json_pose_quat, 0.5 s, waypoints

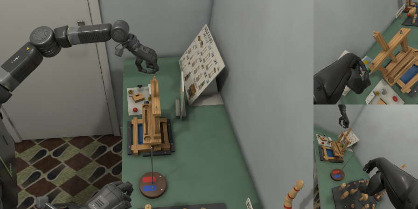R 371 -313 311, 38 18 -91, 82 38 42, 46, tips 15 16 124, 24 77 125, 6 77 125, -10 40 66, -21 39 59. L 671 195 305, 6 4 -100, -83 56 -2, 0, tips 18 -35 106, 19 -56 108, 7 -44 67, -10 -42 60, -22 -40 54. Base. Camera 337 -659 1021, 28 65 -71, 91 -40 0
{"right": {"position": [0.371, -0.313, 0.311], "rotation": [0.118, 0.524, 0.824, 0.182], "gripper": 0.046, "thumb": [0.015, 0.016, 0.124], "index": [0.024, 0.077, 0.125], "middle": [0.006, 0.077, 0.125], "ring": [-0.010, 0.040, 0.066], "little": [-0.021, 0.039, 0.059]}, "left": {"position": [0.671, 0.195, 0.305], "rotation": [0.036, -0.469, 0.883, 0.006], "gripper": 0.000, "thumb": [0.018, -0.035, 0.106], "index": [0.019, -0.056, 0.108], "middle": [0.007, -0.044, 0.067], "ring": [-0.010, -0.042, 0.060], "little": [-0.022, -0.040, 0.054]}, "base": [0.000, 0.000, 0.000]}

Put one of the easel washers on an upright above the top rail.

{"right": {"position": [0.372, -0.313, 0.311], "ring": [-0.010, 0.040, 0.065]}, "left": {"position": [0.685, 0.158, 0.291], "rotation": [0.011, -0.463, 0.886, 0.002], "thumb": [0.018, -0.037, 0.105], "index": [0.020, -0.054, 0.107], "middle": [0.007, -0.044, 0.068], "little": [-0.021, -0.040, 0.053]}}
